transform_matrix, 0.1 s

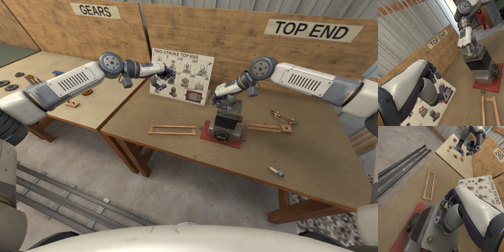R 572 -141 216, 0 -1 -100, 35 94 -1, 2, tips 18 34 106, 18 57 108, 7 44 63, -10 42 57, -21 41 51. L 639 84 293, 22 -45 -87, -39 77 -50, 10, tips 18 -29 106, 18 -65 108, 6 -44 74, -10 -40 66, -21 -39 59. Base. Head 0 50. Camera 126 0 633, 64 0 -77, 0 -100 0
right matrix: -0.938 0.347 0.002 0.572 0.347 0.938 -0.011 -0.141 -0.006 -0.010 -1.000 0.216; gripper: 0.002; thumb: 0.018 0.034 0.106; index: 0.018 0.057 0.108; middle: 0.007 0.044 0.063; ring: -0.010 0.042 0.057; little: -0.021 0.041 0.051
left matrix: -0.894 -0.388 0.224 0.639 -0.448 0.775 -0.446 0.084 -0.001 -0.500 -0.866 0.293; gripper: 0.010; thumb: 0.018 -0.029 0.106; index: 0.018 -0.065 0.108; middle: 0.006 -0.044 0.074; ring: -0.010 -0.040 0.066; little: -0.021 -0.039 0.059
base: 0.000 0.000 0.000
head: -0.001 0.880

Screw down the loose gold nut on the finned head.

right matrix: -0.752 0.659 -0.002 0.571 0.659 0.752 -0.001 -0.141 0.000 -0.002 -1.000 0.215; gripper: 0.000; thumb: 0.018 0.040 0.103; index: 0.021 0.049 0.103; middle: 0.007 0.045 0.062; ring: -0.010 0.043 0.056; little: -0.021 0.042 0.051
left matrix: -0.894 -0.388 0.224 0.639 -0.448 0.775 -0.446 0.084 0.000 -0.499 -0.867 0.292
head: -0.002 0.879
